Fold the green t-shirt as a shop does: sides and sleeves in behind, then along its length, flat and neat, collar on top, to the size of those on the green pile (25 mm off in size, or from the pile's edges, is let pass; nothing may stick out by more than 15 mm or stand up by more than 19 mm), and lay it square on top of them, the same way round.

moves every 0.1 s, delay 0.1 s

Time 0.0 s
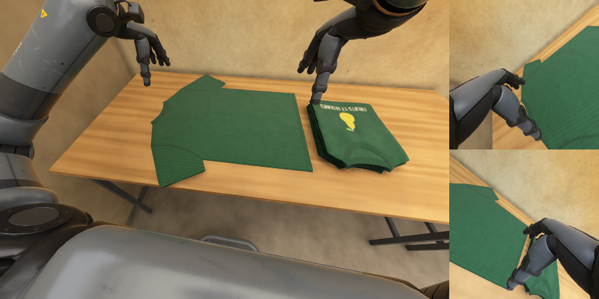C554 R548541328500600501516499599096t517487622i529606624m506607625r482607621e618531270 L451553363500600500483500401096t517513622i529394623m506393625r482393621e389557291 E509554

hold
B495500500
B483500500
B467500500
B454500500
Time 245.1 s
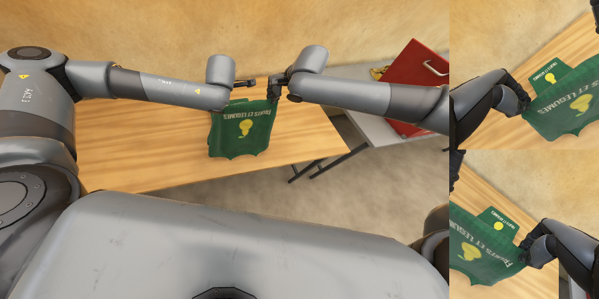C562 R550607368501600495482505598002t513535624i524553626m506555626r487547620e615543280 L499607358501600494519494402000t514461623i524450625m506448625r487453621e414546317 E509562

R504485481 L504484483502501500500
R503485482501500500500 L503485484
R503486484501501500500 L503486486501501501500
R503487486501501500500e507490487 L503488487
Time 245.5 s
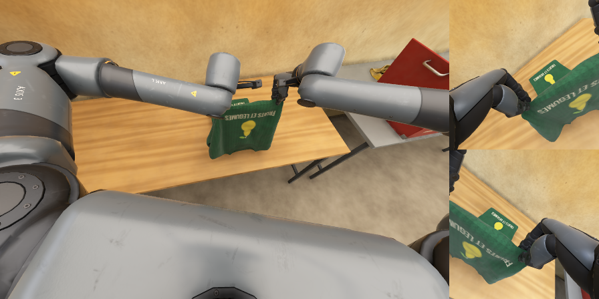C562 R551600360501600498482502598002t513535623i524553626m506555626r487547620e620539272 L501600351501600497517497402000t514461623i524450625m506448625r487453621e414544316 E509562

R503489487e506490488 L502490488501501501500
R502490488501501500500e505492489 L502490490
R502492491 L502492491
R502494493 L502493493
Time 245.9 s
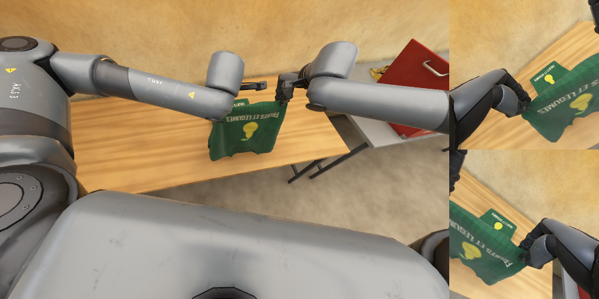C562 R552596354501600500484500599002t513535623i524553626m506555626r487547620e622536267 L502596346500600499516499401000t514461623i524450625m506448625r487453621e414542317 E509562

R501496496
L500499499500500500500
hold
hold
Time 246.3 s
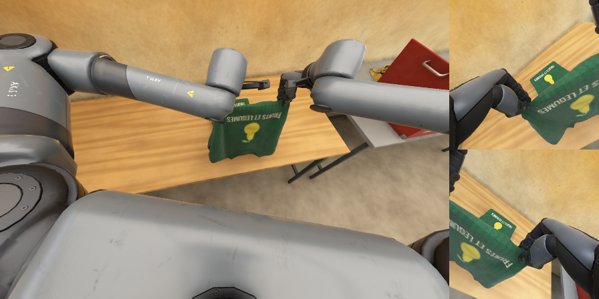C562 R553594352501600500484500599002t513535623i524553626m506555626r487547620e623534265 L502594344500600499516499401000t514461623i524450625m506448625r487453621e414542317 E509562

hold
hold
hold
hold
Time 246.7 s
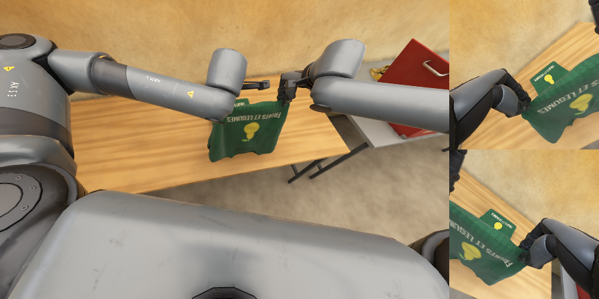C562 R553594352501600500484500599002t513535623i524553626m506555626r487547620e623534265 L502594344500600499516499401000t514461623i524450625m506448625r487453621e415542317 E509562

B499500504
B497500513
L499500499501500500500 B494500526
R498499499 B492500538
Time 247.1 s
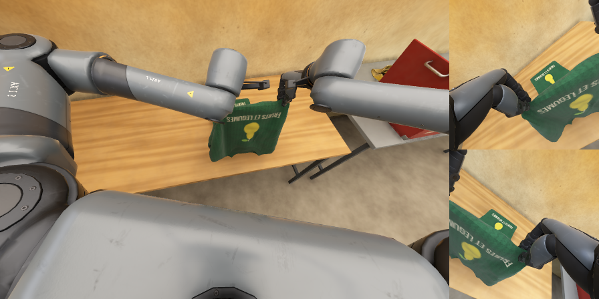C562 R553594352501600500484500599002t513535623i524553626m506555626r487547620e622534265 L502594344500600499516499401000t514461623i524450625m506448625r487453621e414542317 E509562

R496499499 L496499499 B490500548
B487499557
B485499565
B484499571
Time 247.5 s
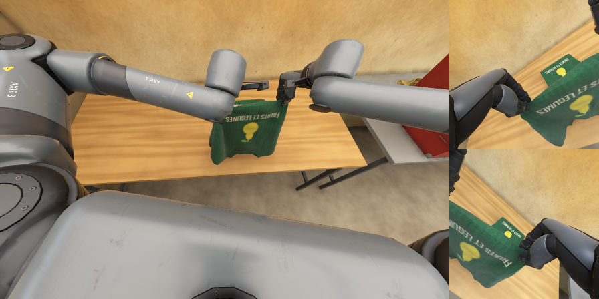C562 R553594352501600500484500599002t513535624i524553626m506555626r487547620e623535265 L502594344500600500516500401000t514461623i524450625m506448625r487453621e414542316 E509562

B483499574
R500499499 L499499498 B483499577
R499499499 B483499577
B483499577
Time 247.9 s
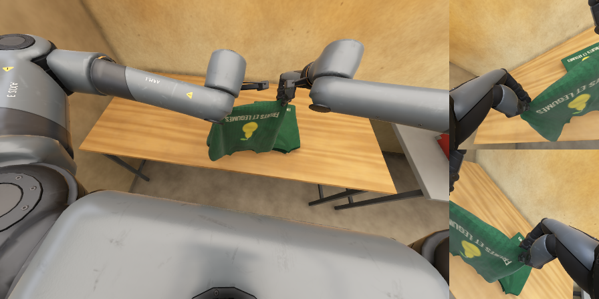C562 R553594352501600500484500599002t514535624i524553626m506555626r487546620e623535266 L502594344500600500516500401000t514461623i524450625m506448625r487453621e414542317 E509562

B483499573
B485499568
B486499561
L502500500 B488499553
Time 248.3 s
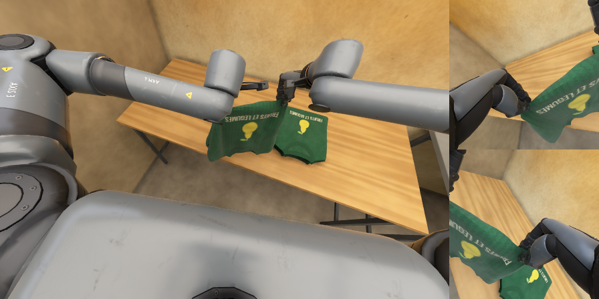C562 R552594352501600500484500599002t514535624i524553626m506555626r487546620e623535266 L502594344500600500516500401000t514461623i524450625m506447625r487453621e414542317 E509562

R502500500 L502500500 B490499543
B492499532
R502500500 B495499520
L502499500 B498499509
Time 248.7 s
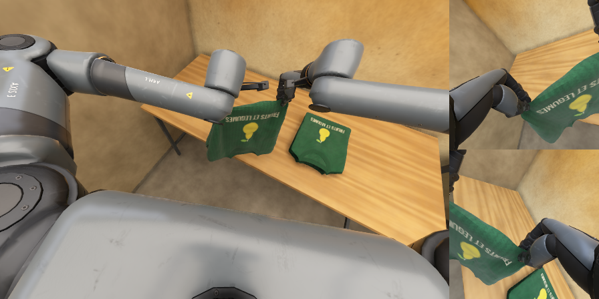C562 R553594352501600500484500599002t514535624i524553626m506555626r488546620e623535266 L502594344500600500516500401000t514461623i524450625m506448625r487453621e414542317 E509562

R503500500500500501500
L502500501
hold
hold
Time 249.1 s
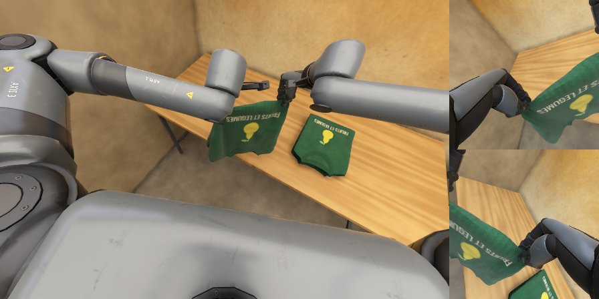C562 R553594352500600500484500599002t514535624i524553626m506555626r488546620e623534265 L502594344500600500516500401000t514461623i524450625m506448625r487453621e414542317 E509562

hold
B500500500
hold
hold
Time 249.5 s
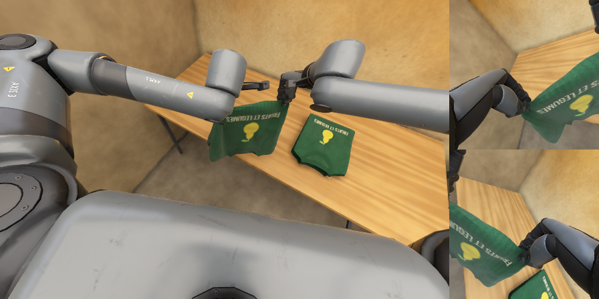C562 R553594352500600500484500599002t514535624i524553626m506555626r488546620e623534265 L502594344500600500516500401000t514461623i524450625m506448625r487453621e415542317 E509562

hold
hold
hold
hold
